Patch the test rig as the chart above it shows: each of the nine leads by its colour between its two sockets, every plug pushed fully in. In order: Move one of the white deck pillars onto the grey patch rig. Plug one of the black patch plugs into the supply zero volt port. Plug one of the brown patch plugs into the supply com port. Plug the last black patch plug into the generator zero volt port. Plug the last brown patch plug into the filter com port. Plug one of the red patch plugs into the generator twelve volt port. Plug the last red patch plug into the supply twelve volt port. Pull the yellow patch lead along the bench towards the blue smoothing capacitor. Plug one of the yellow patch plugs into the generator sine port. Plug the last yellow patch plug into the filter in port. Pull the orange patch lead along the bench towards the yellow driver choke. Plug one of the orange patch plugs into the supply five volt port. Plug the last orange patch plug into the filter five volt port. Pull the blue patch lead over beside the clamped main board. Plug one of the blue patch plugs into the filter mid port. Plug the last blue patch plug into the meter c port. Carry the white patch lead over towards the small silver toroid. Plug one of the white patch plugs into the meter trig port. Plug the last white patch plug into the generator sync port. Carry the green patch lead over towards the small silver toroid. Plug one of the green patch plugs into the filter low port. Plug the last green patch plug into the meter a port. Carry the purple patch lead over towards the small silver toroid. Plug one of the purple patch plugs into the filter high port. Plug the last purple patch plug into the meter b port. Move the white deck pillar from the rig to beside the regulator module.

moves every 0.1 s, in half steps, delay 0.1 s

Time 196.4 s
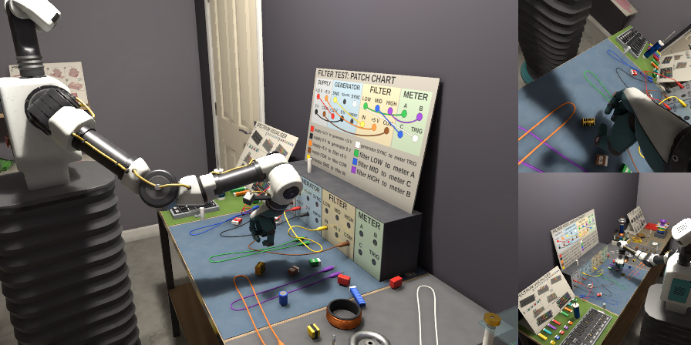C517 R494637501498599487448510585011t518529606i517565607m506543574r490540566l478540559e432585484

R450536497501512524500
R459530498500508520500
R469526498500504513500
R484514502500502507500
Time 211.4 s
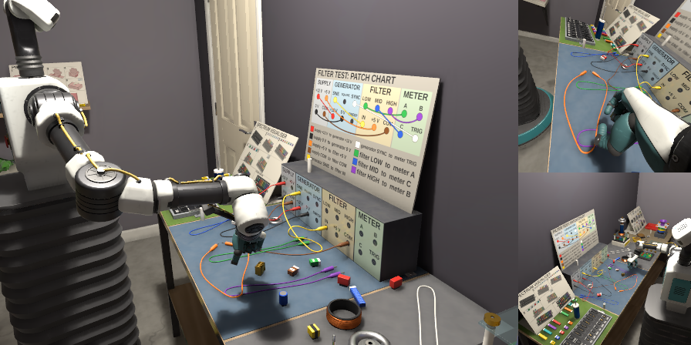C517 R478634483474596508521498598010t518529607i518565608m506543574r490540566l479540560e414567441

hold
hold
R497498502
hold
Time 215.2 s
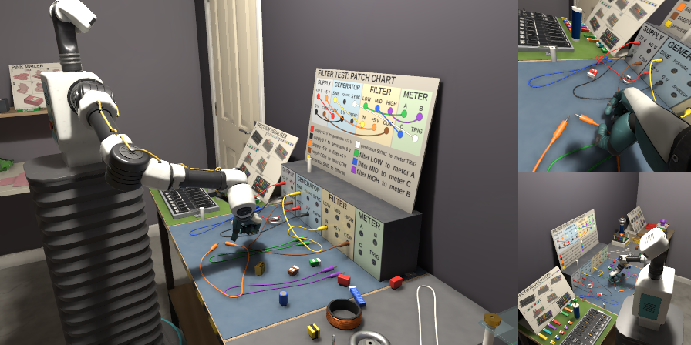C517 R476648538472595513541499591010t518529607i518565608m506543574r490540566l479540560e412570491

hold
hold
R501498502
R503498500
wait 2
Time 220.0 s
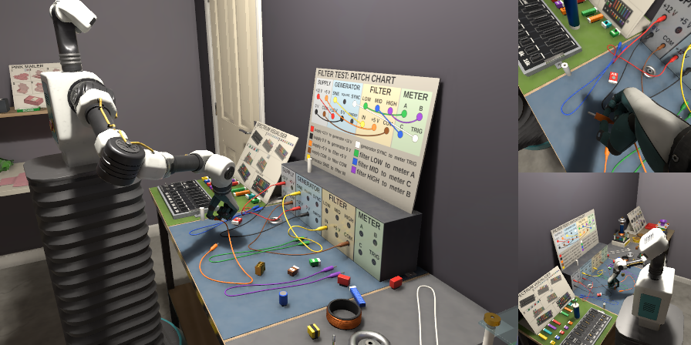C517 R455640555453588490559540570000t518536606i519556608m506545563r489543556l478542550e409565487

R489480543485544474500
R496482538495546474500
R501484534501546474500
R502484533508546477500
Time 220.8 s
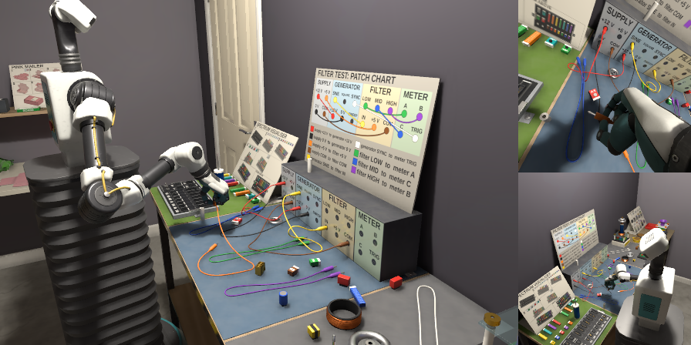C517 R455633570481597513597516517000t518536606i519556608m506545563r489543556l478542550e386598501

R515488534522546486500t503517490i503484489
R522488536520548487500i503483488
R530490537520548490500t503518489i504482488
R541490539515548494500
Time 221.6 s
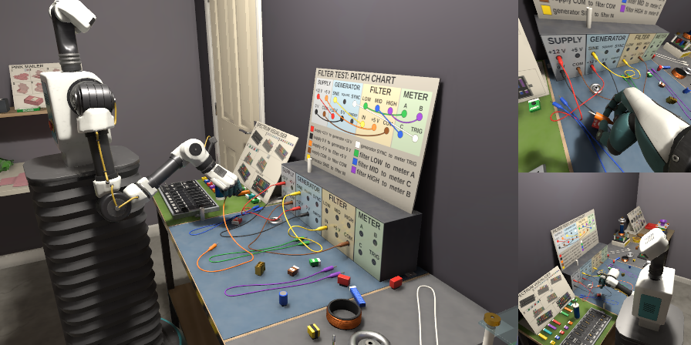C517 R471629584509592538589510455000t518536606i519556608m506545563r489543556l478542550e377619545

R583494525507550520500t502516491
R581496522504550519500t502515492
R581498522502550516500t502516491
R585502524497552510500t502518489i503483488
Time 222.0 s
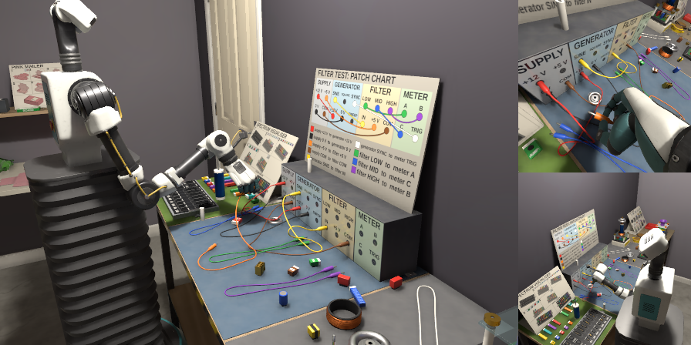C517 R488629589510592539566523428000t518536606i519556608m506545563r490543555l478542550e396616560

R588506525492550503500
R585510527490538497500i503482487
R580514528490526493500
R562516524
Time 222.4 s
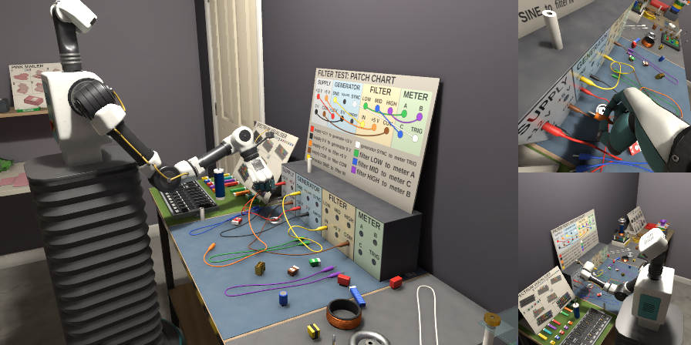C517 R506631594518593530541521411000t518536606i519556608m506545563r490543555l478542550e412606574

R543512518496504495500
R522506509
Rt502517491i503484489
Rt502512494i502488492m500500499
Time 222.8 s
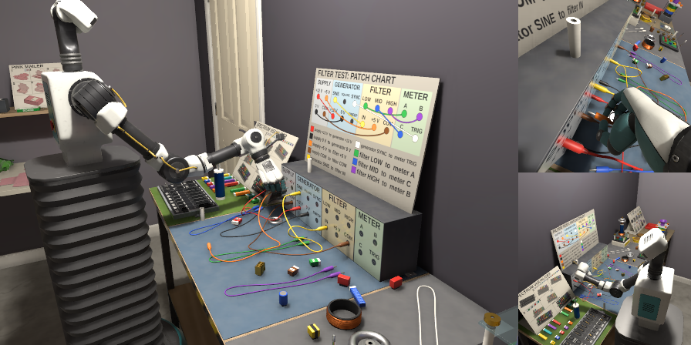C517 R514634597521594527538518409000t518536606i519556608m506545563r490543555l478542550e419600580

Rt501508496i501492495
hold
hold
Rm500500501
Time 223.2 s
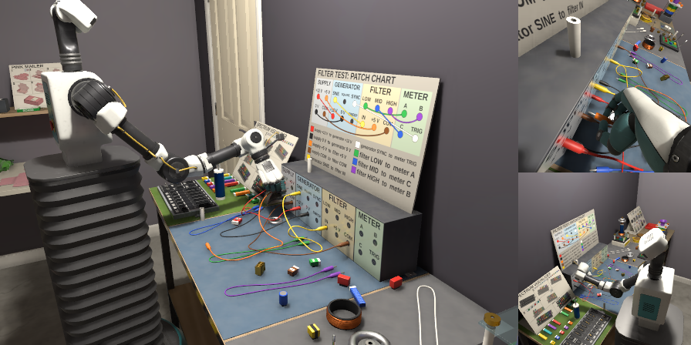C517 R514634597522594527538518409000t518535606i519556608m506545562r490543555l478542550e419600580

hold
R501496502
R505496504
R509496506
R508496504
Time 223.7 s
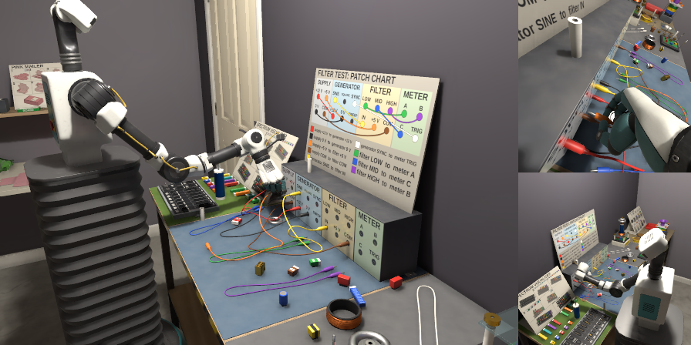C517 R515634597522594527538518409000t518535606i519556608m506545563r490543555l478542550e419599580

R505496504
R504496502
R504496505
R502496503
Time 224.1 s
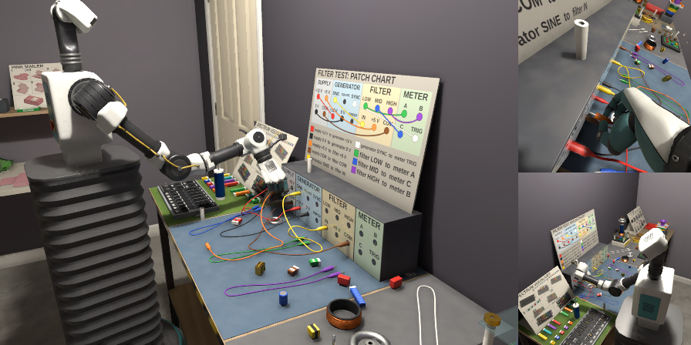C517 R516634598522594527538518409000t518535606i519556608m506545563r490543555l478542550e421598581

R502496503500498500500
R501496502498498501500
R501494502500498503500
R501494502500498503500
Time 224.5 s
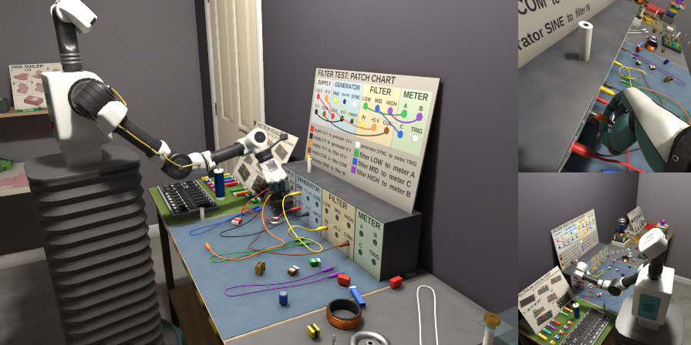C517 R517634598521594527539518409000t518536606i519557608m506545563r490543555l478542550e422597581

R504494502
Ri502490494
Rt502511495i503488493
R500496503t502513494i503487492
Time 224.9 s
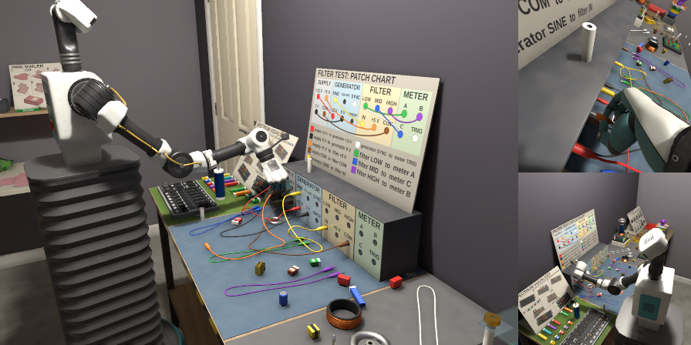C517 R518634598519594527539518410000t518536606i519557608m506545563r490543555l478542550e423596582

Rt502515492i503485490
Rt503516491i504484489
Rt503518489i504482487
Rt503518490
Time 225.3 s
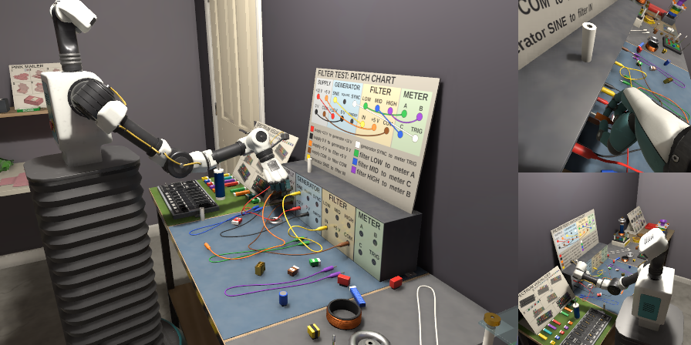C517 R518634598519594527539518410000t518536606i519556608m506545563r490543555l478542550e423596582

R504496505
R505494506
R509494508
R509494508
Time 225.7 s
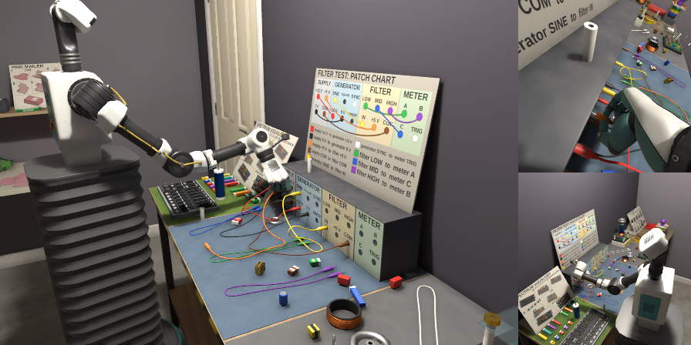C517 R518634599520594527539518410000t518536606i519557608m506545563r490543555l478542550e423595582

R510494510
R511492512
R515494514500498500500
R518494514
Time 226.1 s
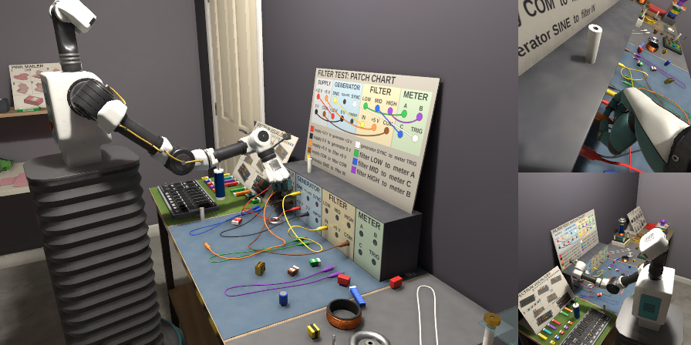C517 R520634599519594527539518410000t517536606i519557608m506545563r490543555l478542550e425594583

R521494515
R517494513
R514494512t503517489i504482488
hold
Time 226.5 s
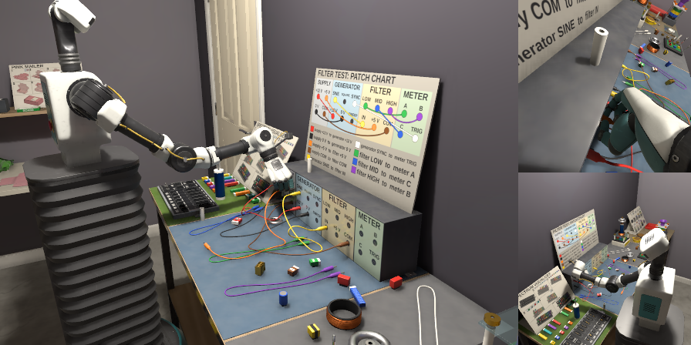C517 R521634600519595527539518410000t516537605i519557608m506545563r490543555l478542550e426591584

R513494510
R513492510
R511494512
hold
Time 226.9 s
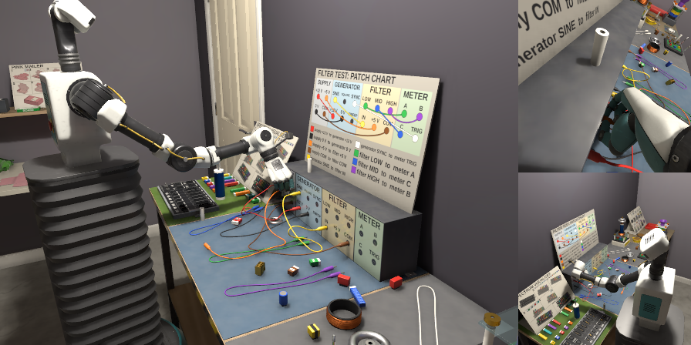C517 R521634600519594527539518410000t515537605i518557608m506545563r490543555l478542550e427591584

hold
R503496508t503511495i502488494
R497496502t500502499i500497499
R496498501t500498500i500501500
Rt500496500i500503500
R497498502t500493500i499507499m500499502r500499501l500499501
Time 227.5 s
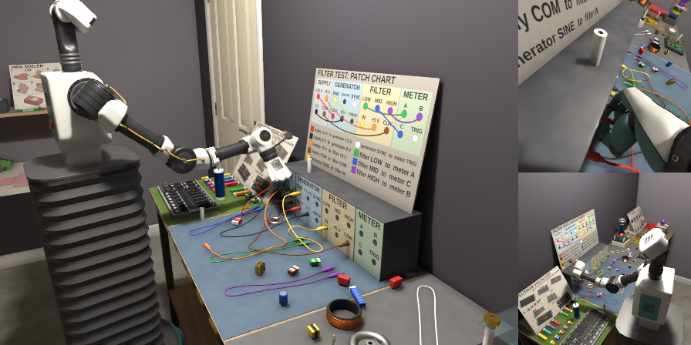C517 R521634600519594527539518410001t515536605i518558608m506545563r490543555l478542550e426593583

R496494501t501492501i499507499m500499505r500499502l501497503
R493486500t502496501i499506499m500500506r500498506l500499504
R488480497i500502500m500500506r500499504l501498504
R473468490500494497500t502501501m500500506r500498507l501499505
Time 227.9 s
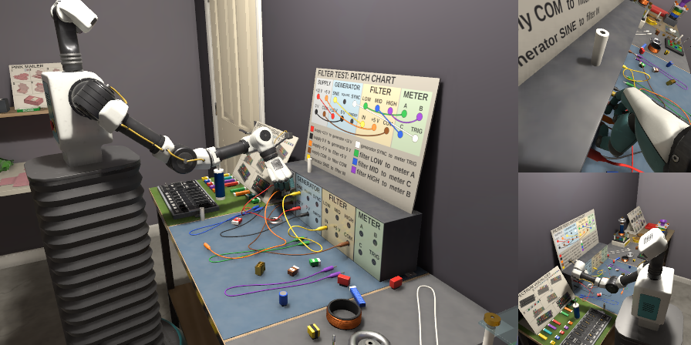C517 R521633600519594527540518410012t515528606i517566607m506544567r490542558l478540553e426593583

R455460483500486497500i500499501m500499505l501500503
R438468476501476494500r500499505l500500503
R428484474501468492500i500499500m500500502r500500502l500500502
R423496473500462490500
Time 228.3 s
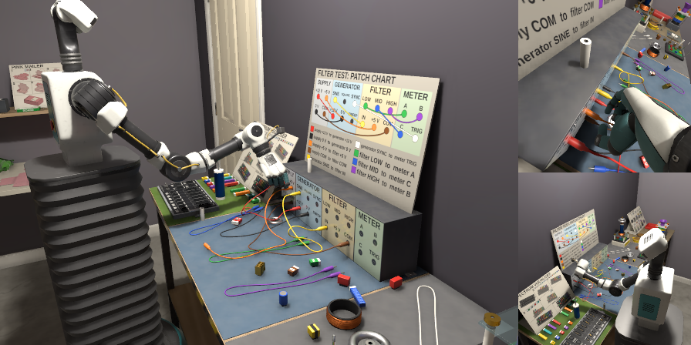C517 R514627597519594529548518414011t517529607i517566608m506543573r490540565l479539557e419600579

R424498474500462490500l501500501
R421498474501462492500
R421500474502462493500
R418500473502460493500
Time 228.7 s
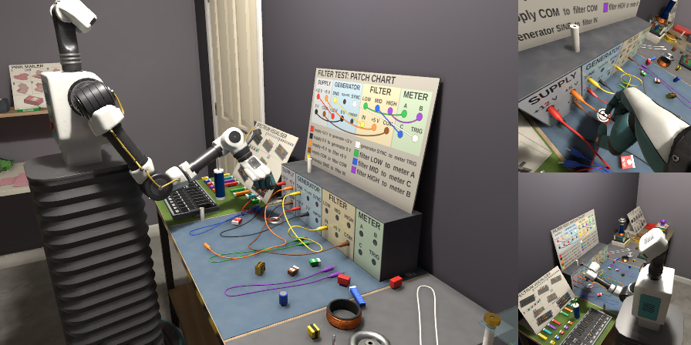C517 R499627592517592534569514429011t517529607i518565608m506544574r490540566l479539559e404612566

R418504473502460493500
R420508472502462493500
R422514468502462493500
R422516468500460493500
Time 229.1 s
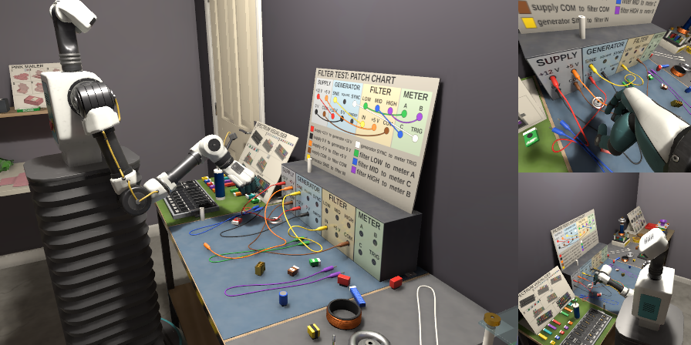C517 R483628586511591540586511450011t517529607i518565608m506544574r490540566l479539559e390617549

R423516473498462491500
R423514480500462493500
R425510486501466494500
R440506492500472497500
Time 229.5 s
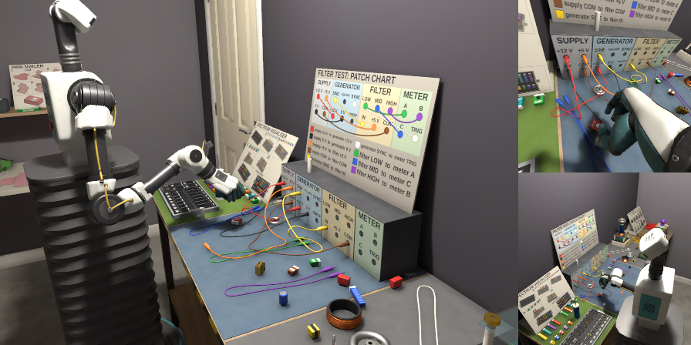C517 R467632580506591541597505475011t517529607i518565608m506544574r490540566l479539559e376614526

R456504498502480499500
R476500501502488499500
hold
hold
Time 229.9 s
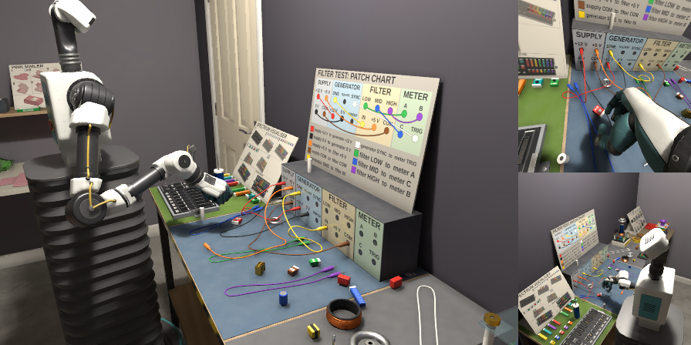C517 R457633579501591542599504490011t517529607i518565608m506544574r490540566l479539559e369608514

hold
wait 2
R501500504
R502502506
hold
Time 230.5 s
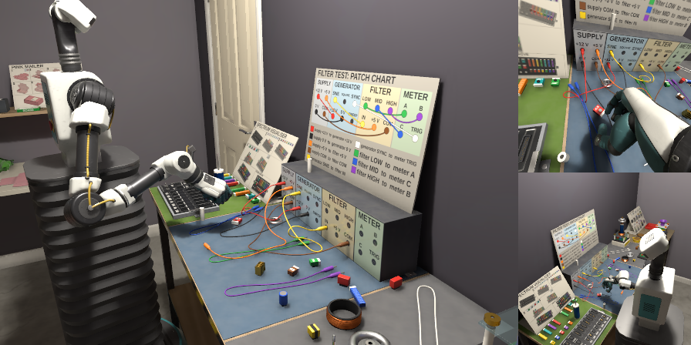C517 R457633579501590543599504490011t517529607i518565608m506544574r490540566l479539559e369608513

hold
hold
B500499501
B498495503
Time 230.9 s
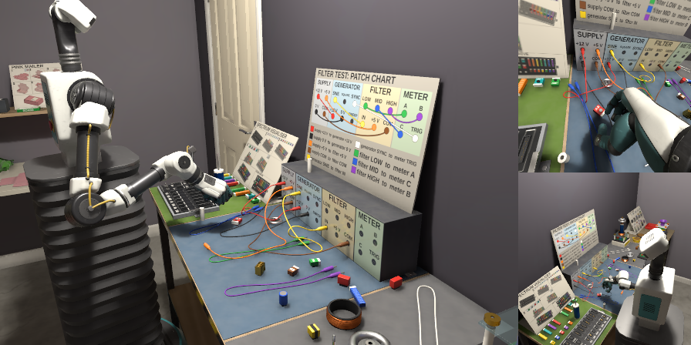C517 R457633579501590543599504490011t517529607i518565608m506544574r490540566l479539559e369609514

R501498502 B496489506
B493484509
B491479512
B490473515
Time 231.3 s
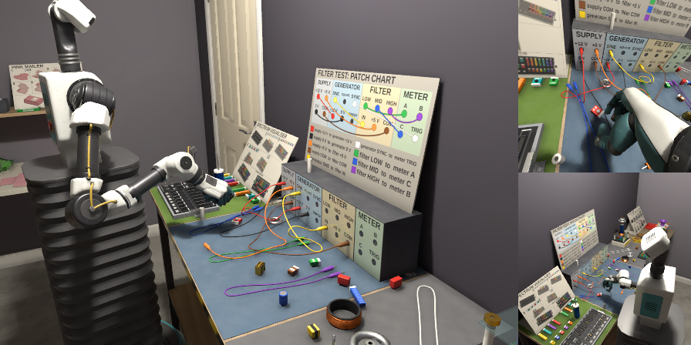C517 R459634576500591542600504492011t517529607i518565608m506544574r490540566l479539559e372608509

B489468517
B487465519
B485462521
B485461522
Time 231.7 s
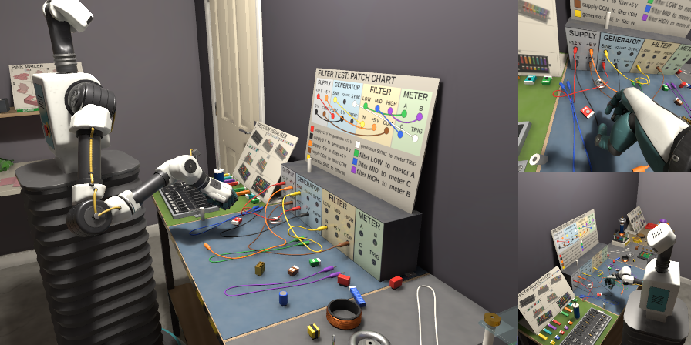C517 R463634568498590543600504497011t517529607i518565608m506544574r490540566l479539559e379608497

B484458523
B484458523
B484459523
B485460523
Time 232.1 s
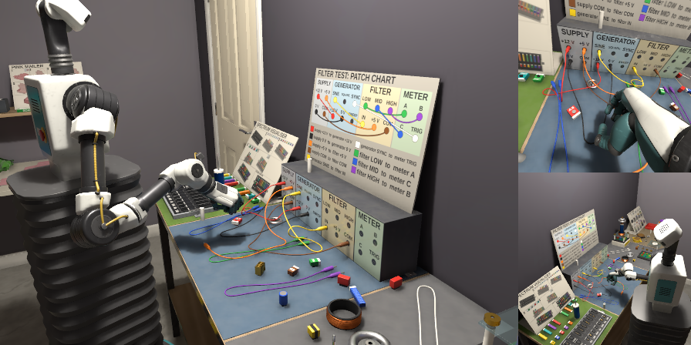C517 R468633557495590543600504504011t517529607i518565608m506544574r490540566l479539559e388608482

B486461522
B487464520
B488468517
B489472515
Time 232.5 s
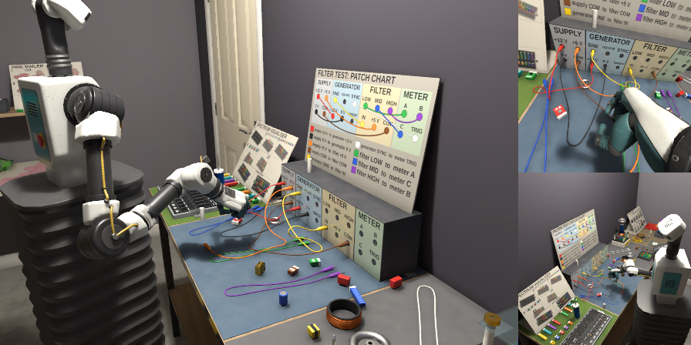C517 R474633549492590542599504510011t517529607i518565608m506544574r490540566l479539559e399609469

B491477513
B493482511
B495488507
B497493504
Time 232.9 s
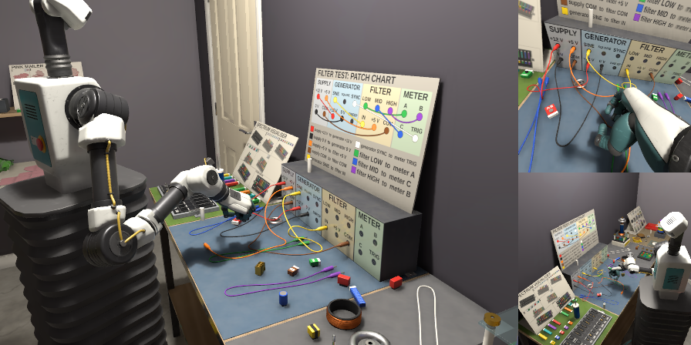C517 R477633544491590542599504514011t517529607i518565608m506544574r490540566l479539559e406609461

hold
hold
hold
hold
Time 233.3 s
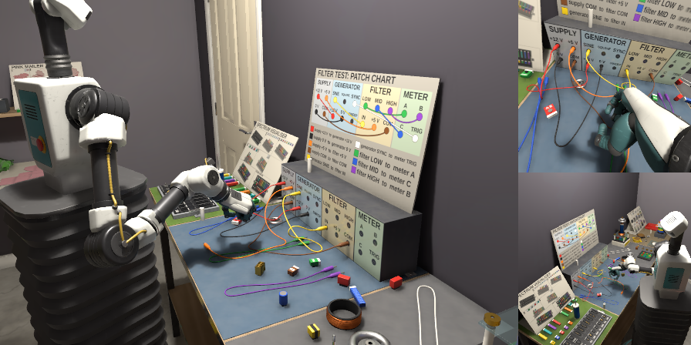C517 R477633544491590542599504514011t517529607i518565608m506544574r490540566l479539559e407609460

hold
R486504495499494498500
R471512491496486498500
R455522483492478496500
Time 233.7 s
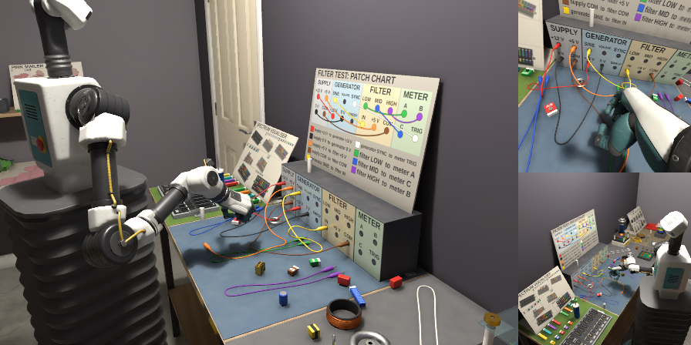C517 R476634543490591541599503516011t517529607i518565608m506544574r490540566l479539559e407608458

R445530479491472494500
R438534474491470494500
R438532474492470493500
R441528474494470495500
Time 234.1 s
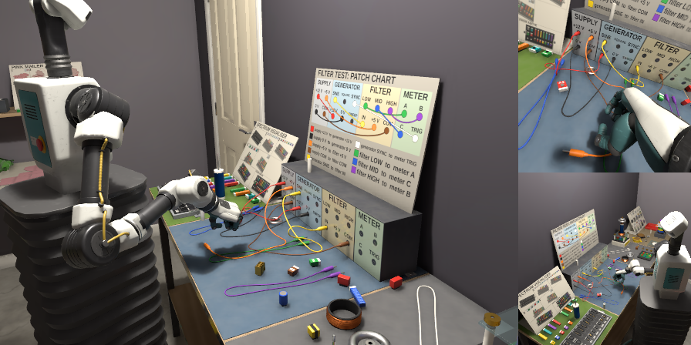C517 R465640537487593533594501534011t517529607i518565608m506544574r490540566l479539559e399604451

R448526476492472496500
R461528484493480498500
R478530494496488498500
R489522498
